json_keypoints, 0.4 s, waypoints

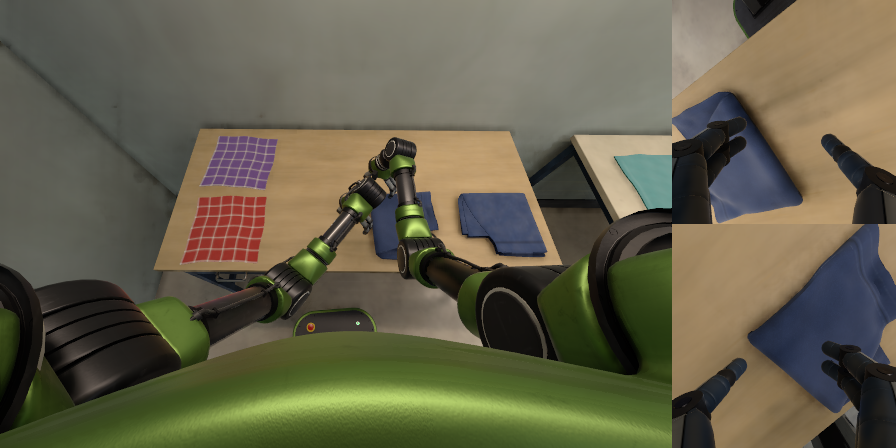R 616 -219 927, -12 -15 -98, -62 -76 19, 81, tips 0 -50 146, 12 49 147, -12 49 147. L 471 -102 927, -12 -15 -98, 62 76 -19, 81, tips 0 50 146, 12 -49 147, -12 -49 146. Base. Camera 98 1 1740, 42 -4 -91, -8 -100 0
{"right": {"points": [630.5, -201.0, 1044.4, 647.4, -180.7, 916.8, 585.1, -258.2, 936.5], "thumb": [0.0, -49.8, 145.5], "index": [11.5, 48.8, 146.8], "middle": [-11.5, 48.6, 146.9]}, "left": {"points": [486.3, -84.1, 1044.5, 502.8, -63.3, 917.0, 440.1, -140.7, 936.6], "thumb": [0.0, 50.0, 145.8], "index": [11.5, -48.6, 146.8], "middle": [-11.5, -48.6, 146.4]}, "base": [0.0, 0.0, 0.000]}

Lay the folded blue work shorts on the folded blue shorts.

{"right": {"points": [629.1, -203.9, 1044.6, 646.1, -183.1, 917.0, 583.5, -261.0, 936.6], "thumb": [0.0, -50.4, 145.5], "index": [11.5, 49.1, 146.8], "middle": [-11.5, 48.9, 146.9]}, "left": {"points": [484.7, -87.1, 1044.9, 501.5, -65.8, 917.3, 438.4, -143.6, 936.9], "thumb": [0.0, 50.6, 145.7], "index": [11.5, -49.4, 146.7], "middle": [-11.5, -49.0, 146.4]}, "base": [-21.4, -66.9, 0.106]}
